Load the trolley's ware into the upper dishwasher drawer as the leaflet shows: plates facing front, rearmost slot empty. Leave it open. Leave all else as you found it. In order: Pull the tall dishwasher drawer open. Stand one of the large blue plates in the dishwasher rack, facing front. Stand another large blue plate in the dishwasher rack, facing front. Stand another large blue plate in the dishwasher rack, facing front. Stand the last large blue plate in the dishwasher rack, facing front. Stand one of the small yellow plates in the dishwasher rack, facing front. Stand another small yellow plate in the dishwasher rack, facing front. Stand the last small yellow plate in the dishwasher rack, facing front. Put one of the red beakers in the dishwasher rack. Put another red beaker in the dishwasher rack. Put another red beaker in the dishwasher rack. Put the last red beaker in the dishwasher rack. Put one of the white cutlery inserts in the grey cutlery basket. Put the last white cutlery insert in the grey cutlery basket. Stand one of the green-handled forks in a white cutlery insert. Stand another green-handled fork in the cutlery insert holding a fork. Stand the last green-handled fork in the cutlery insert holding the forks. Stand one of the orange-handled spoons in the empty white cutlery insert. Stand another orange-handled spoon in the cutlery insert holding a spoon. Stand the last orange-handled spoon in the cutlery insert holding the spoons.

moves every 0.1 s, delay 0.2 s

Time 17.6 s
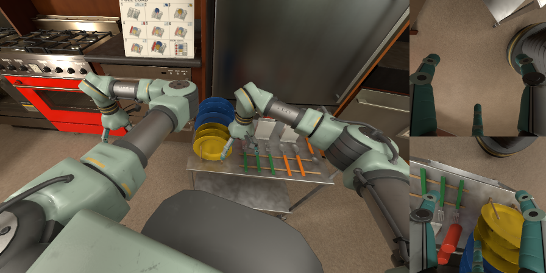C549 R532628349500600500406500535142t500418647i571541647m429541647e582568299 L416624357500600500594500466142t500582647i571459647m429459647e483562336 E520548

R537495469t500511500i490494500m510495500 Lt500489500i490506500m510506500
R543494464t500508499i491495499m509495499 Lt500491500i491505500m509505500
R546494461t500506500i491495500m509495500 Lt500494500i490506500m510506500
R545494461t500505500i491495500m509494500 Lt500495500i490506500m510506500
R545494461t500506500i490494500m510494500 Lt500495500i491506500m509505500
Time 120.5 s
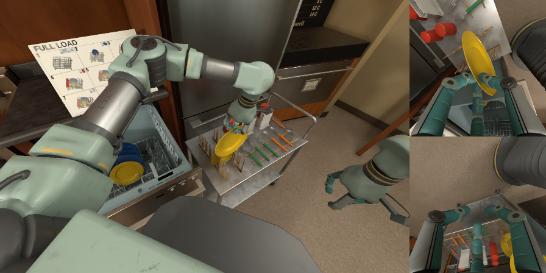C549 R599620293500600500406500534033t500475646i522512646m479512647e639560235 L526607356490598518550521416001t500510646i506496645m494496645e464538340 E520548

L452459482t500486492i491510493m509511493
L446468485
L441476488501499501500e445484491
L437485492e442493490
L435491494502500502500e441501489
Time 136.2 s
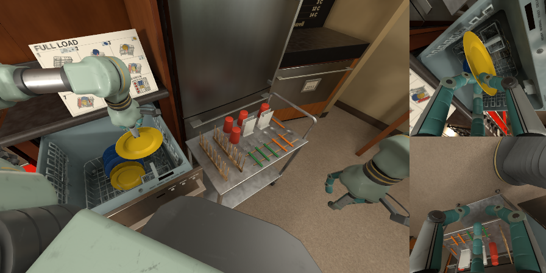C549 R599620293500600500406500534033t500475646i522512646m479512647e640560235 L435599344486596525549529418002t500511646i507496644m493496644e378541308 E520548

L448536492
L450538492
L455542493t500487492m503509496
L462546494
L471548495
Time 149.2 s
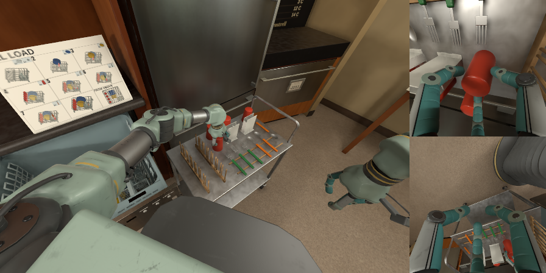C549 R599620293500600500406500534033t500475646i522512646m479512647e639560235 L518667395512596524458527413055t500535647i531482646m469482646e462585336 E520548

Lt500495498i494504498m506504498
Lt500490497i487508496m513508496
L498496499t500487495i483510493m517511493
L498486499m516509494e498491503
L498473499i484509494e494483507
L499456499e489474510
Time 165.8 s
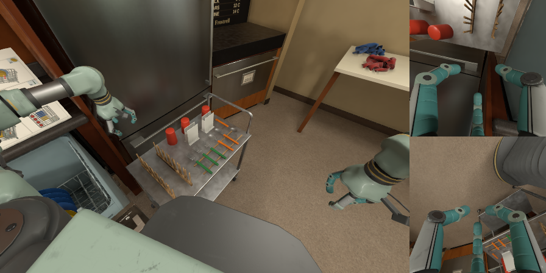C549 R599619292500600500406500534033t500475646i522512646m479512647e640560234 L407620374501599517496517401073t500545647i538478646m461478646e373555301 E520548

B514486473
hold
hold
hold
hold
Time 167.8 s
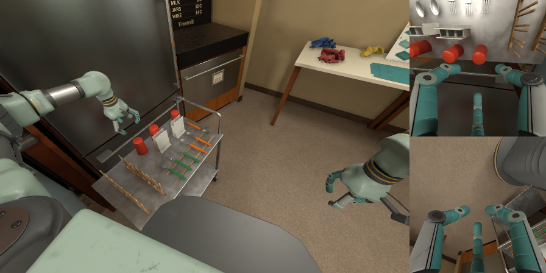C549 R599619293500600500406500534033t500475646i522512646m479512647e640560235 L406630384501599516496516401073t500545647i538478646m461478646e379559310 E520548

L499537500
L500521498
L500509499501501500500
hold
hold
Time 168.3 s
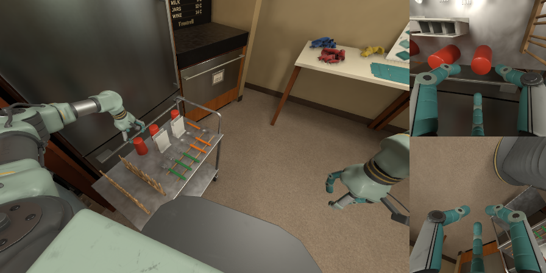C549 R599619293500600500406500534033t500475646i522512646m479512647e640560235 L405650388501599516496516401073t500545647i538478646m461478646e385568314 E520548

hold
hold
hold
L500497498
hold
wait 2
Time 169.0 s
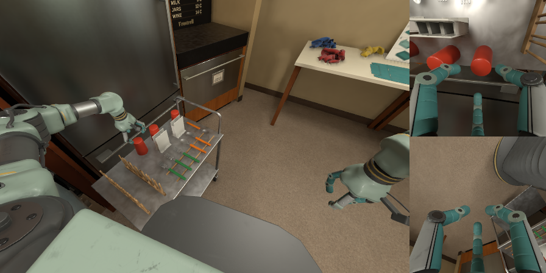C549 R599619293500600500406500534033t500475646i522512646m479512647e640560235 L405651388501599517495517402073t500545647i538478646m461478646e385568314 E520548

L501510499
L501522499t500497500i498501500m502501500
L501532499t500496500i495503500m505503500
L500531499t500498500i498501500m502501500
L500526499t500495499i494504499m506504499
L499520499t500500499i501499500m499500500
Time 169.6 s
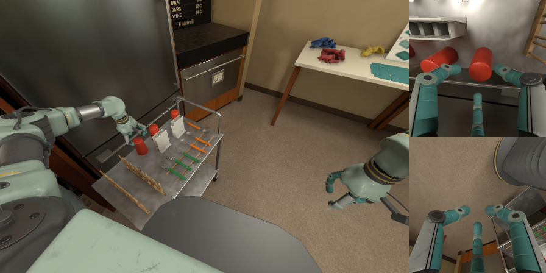C549 R599619293500600500406500534033t500475646i522512646m479512647e640560235 L406657388501599517495517402069t500543647i537479646m463479646e387571315 E520548

L500511499t500501500
hold
hold
Lt500496500i497502500m504502500
Lt500495500i496502500
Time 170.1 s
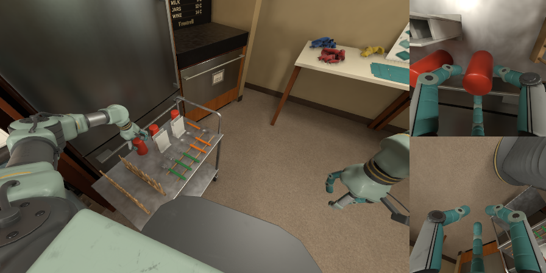C549 R599619293500600500406500534033t500475646i522512646m479512647e640560235 L405666388501599517495517402067t500542646i536479646m464480646e390576317 E520548

hold
Lt500495500i496502500m504502500
Lt500495500i496502500m504502500
Lt500495500i496502500m504502500
Lt500495500i496502500m504502500
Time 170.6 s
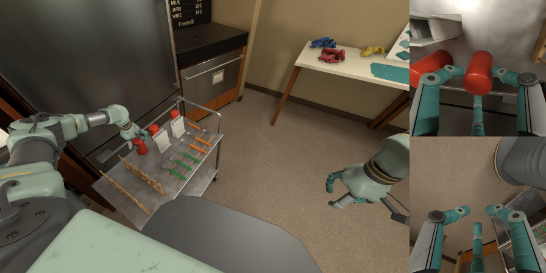C549 R599619293500600500406500534033t500475646i522512646m479512647e640560235 L405666388501599517495517402058t500537646i532481646m468482646e389576317 E520548

Lt500501500i500501500m504502500
Lt500496499i495504499m506503499
Lt500491497i488507496m511507496
L500497499t500485495i482509493m516509493
L500488499
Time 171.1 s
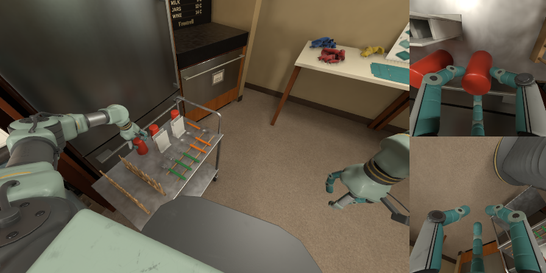C549 R599619293500600500406500534033t500475646i522512646m479512647e640560235 L405666388501599517495517402051t500533647i530483647m472484647e389576317 E520548

L500475499t500487496i484509494m515508494
L500459499e490478497
L501448498
L501440499
L501437498
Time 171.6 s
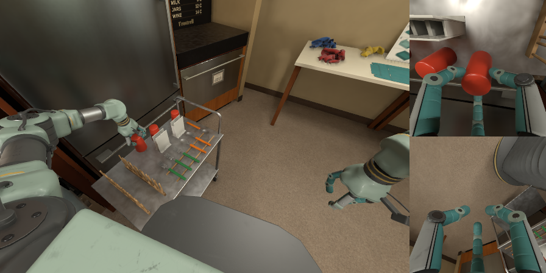C549 R599619293500600500406500534033t500475646i522512646m479512647e640560235 L405657388501598517495517402048t500532646i528483646m472485646e387572315 E520548

L498436496500499500500
L493438492500497500500
L484446482500494500500
L475455472500491500500
L466466462500488500500
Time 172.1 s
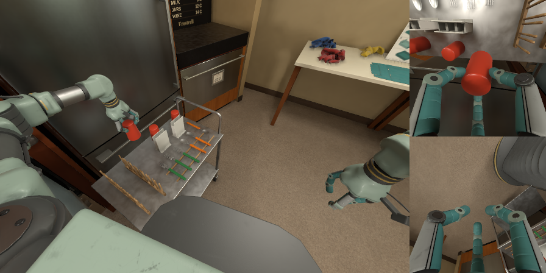C549 R599619293500600500406500534033t500475646i522512646m479512647e640560235 L404630387501598518497518402048t500532646i528483646m472485646e381561311 E520548

L461472459500486500500
L459477457499486500500
L460478457499486500500
L460478456499486500500
L460478456500486500500
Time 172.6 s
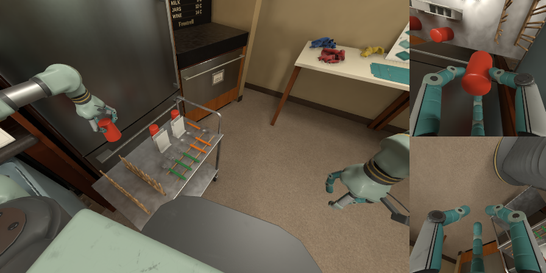C549 R599619293500600500406500534033t500475646i522512646m479512647e640560235 L388616370498598517516518403048t500532646i528483646m472485646e369554295 E520548

L460478456500486500500e484494457
L461479457500486500500
L467482464500488500500
L475485472500491500500
L486491483499495501500
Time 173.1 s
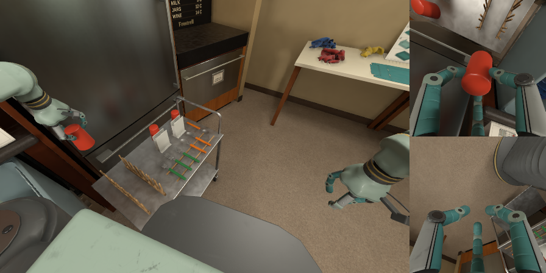C549 R599619293500600500406500534033t500475646i522512646m479512647e640560236 L370607351494598517536518408048t500532646i528483646m472485646e361550274 E520548

hold
hold
L501498499500500500500
L500498499
hold
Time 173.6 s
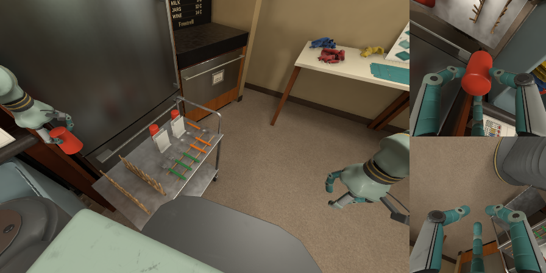C549 R599619293500600500406500534033t500475646i522512646m479512647e640560236 L365605346492599515542517411048t500532646i528483646m472485646e359549267 E520548

B500500501
L501498499 B496504507
B489510520
B480517536
B472523550
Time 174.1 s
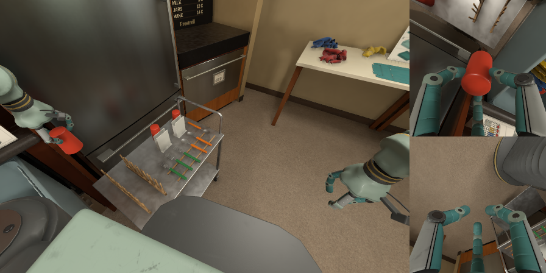C549 R599619293499600500406499534033t500475646i522512646m479512647e640560234 L364604346492599515542517411048t500532646i528483646m472485646e359549268 E520548

B464529561
B459533570
B456536577
B455536580
B454536579
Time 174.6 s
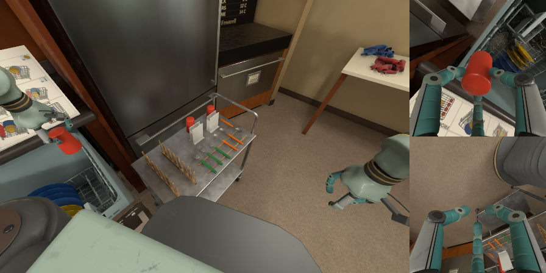C549 R599619293500600500406500534033t500475646i522512646m479512647e643560232 L365605345493599515542517411048t500532646i528483646m472485646e363549271 E520548

B457534574
B461531568
B467527558
B474521546
B482515531
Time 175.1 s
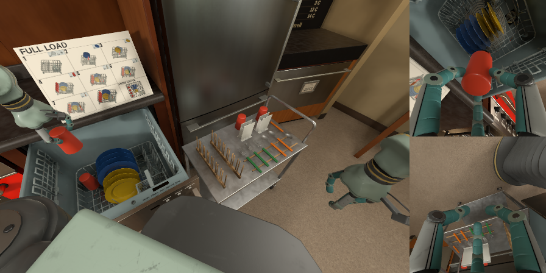C549 R600619293500600500406500534033t500475646i522512646m479512647e644560233 L366605346493599516542517411048t500532646i528483646m472485646e364549271 E520548

B491508517
hold
hold
hold
hold
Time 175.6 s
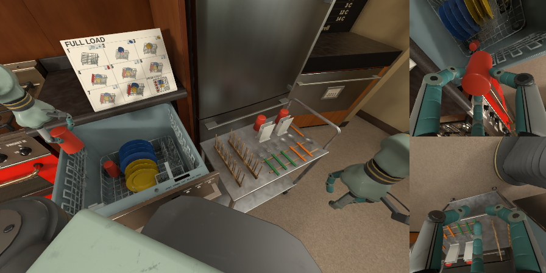C548 R600619294500600500406500534033t500475646i522512646m479512647e641560236 L366605346493599516542517411048t500532646i528483646m472485646e360549268 E520548

hold
Li485510494m516507494
hold
hold
hold
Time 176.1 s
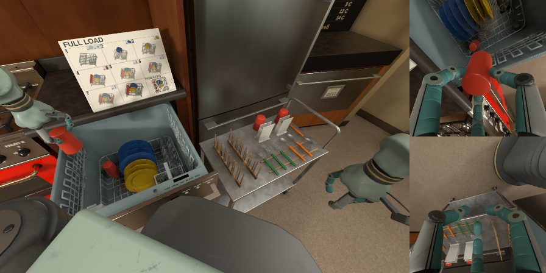C549 R599619293500600500406500534033t500475646i522512646m479512647e640560236 L365605346493599515542517411048t500532646i529484646m473484646e360549267 E520548

hold
hold
L502514499
L503532499
L505550500
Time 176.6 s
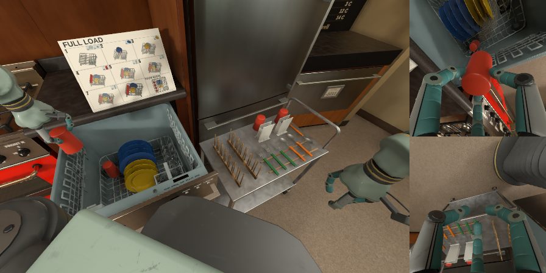C549 R599619293500600500406500534033t500475646i522512646m479512647e640560236 L365605346493599515542517411048t500532646i529484646m473484646e359549267 E520548

L506557500500500501500
L506561500
L506562499
L506562499500500500500i483509494m515508494
L506562500
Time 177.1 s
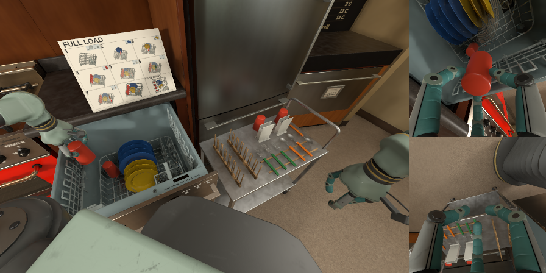C549 R599619293500600500406500534033t500475646i522512646m479512647e640560236 L367628347492599515542517411048t500532646i529484646m473484646e360550270 E520548

L506562500
L505561500500500501500
L503559499
L502557499
L500556499
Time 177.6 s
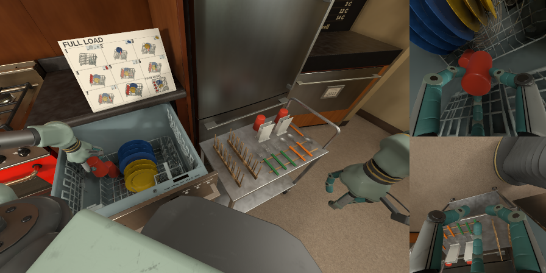C549 R599619293500600500406500534033t500475646i522512646m479512647e640560236 L369657347491599514542517411048t500532646i529484646m473484646e363554282 E520548

L501556499e521526536
L500554499
L501549499
L500537499
L501525498
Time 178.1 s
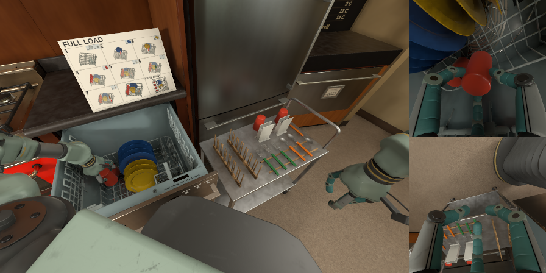C549 R599619293500600500406500534033t500475646i522512646m479512647e640560235 L369683347491599514542517411048t500532646i529484646m473484646e372565298 E520548

L500515499
L501511499
L500506499
L501502500
hold
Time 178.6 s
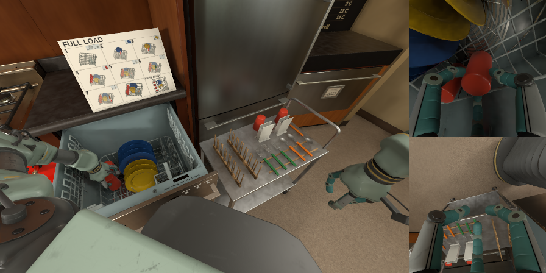C549 R599619293500600500406500534033t500475646i522512646m479512647e640560235 L369694347491599514542517411048t500532646i529484646m473484646e377574304 E520548

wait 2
Lt500494499i492505498m508505498
Lt500501500i499500500m501500500
Lt500501500i501499500m499499500
Lt500503500i502499500m498499500
Lt500503500i503499500m497498500
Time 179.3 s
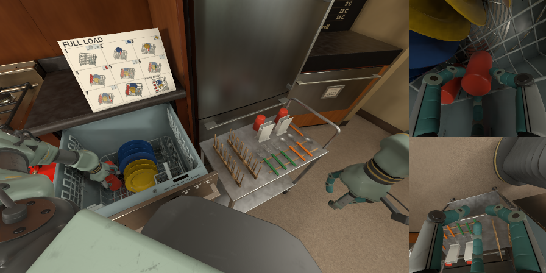C549 R599619293500600500406500534033t500475646i522512646m479512647e640560235 L369694347491599514542517411051t500533646i529483646m471484646e378575304 E520548

Lt500503500i503499500
Lt500502500i502499500
Lt500502500m498499500
L500490499
L500477499
L500461498t500501500
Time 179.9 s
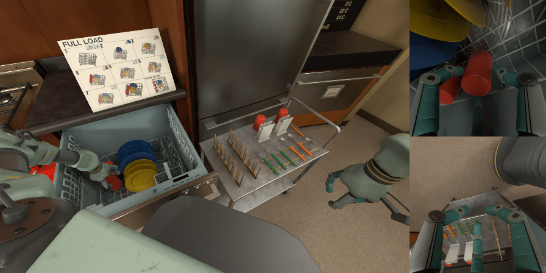C549 R599619293500600500406500534033t500475646i522512646m479512647e640560235 L369695347491599514542517411059t500537646i533481646m468481647e378575304 E520548

L501450498
L502442497
L502437497
L502434497
L502434497
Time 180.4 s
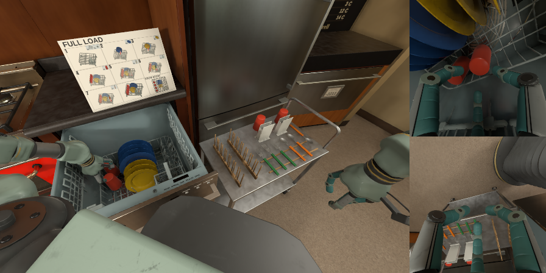C549 R599619293500600500406500534033t500475646i522512646m479512647e640560235 L369676346491599515542517411060t500538646i533481646m467481647e370564296 E520548

L502434497
L502434496
L506435497500502500500t500507500i506496500m494496500e490491470
L513437499500507500500e493494477
L522446502500513499500t500505500m495497500e497499488
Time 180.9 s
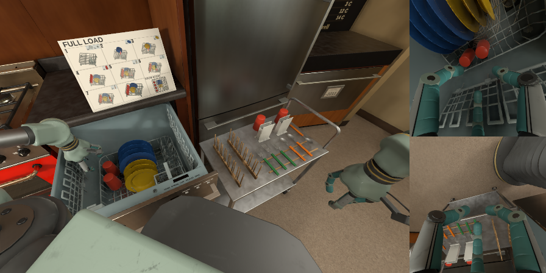C549 R599619293500600500406500534033t500475646i522512646m479512647e640560236 L370647345491598515542517411061t500539646i533481646m467481647e362553279 E520548

L529457505500518499500
L534471507500521499500
L536479508500522500500
L537483509500523500500
L537484509500523500500
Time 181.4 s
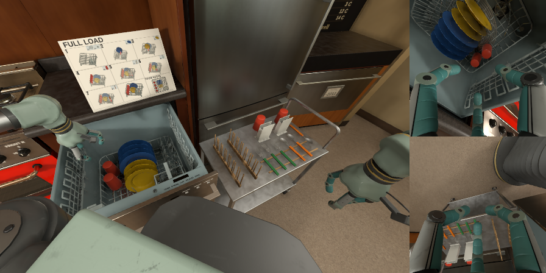C549 R599619293500600500406500534033t500475646i522512646m479512647e640560236 L381627347496598517520517404073t500545646i538477646m461478646e360552273 E520548

L536485508500522499500
L533486507500520499500
L524489504500515499500
L514493502
L505497500500503500500
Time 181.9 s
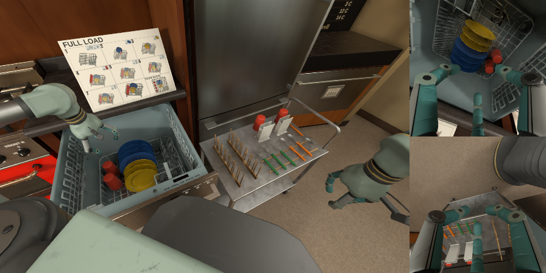C549 R599619293500600500406500534033t500475646i522512646m479512647e640560236 L397621351502599517487517402073t500545646i538477646m461478646e362552279 E520548

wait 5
L500499499
hold
hold
B502498497
B508490488
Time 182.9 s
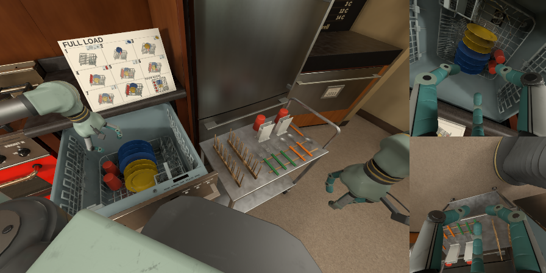C549 R599619293500600500406500534033t500475646i522512646m479512647e640560235 L399620352503599517482517403073t500545646i538477646m461478646e363552281 E520548

B517479474
B526468460
B533459449
B537452442
B540448437
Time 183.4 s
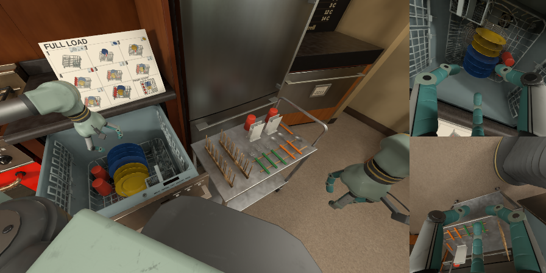C548 R601618294501600500406500534033t500475646i522512646m479512647e643560236 L401620353503598517483518403073t500545646i538477646m461478646e366552283 E520548

B540447436
B538450439
B534455445
L498499497 B529463454
B521473466
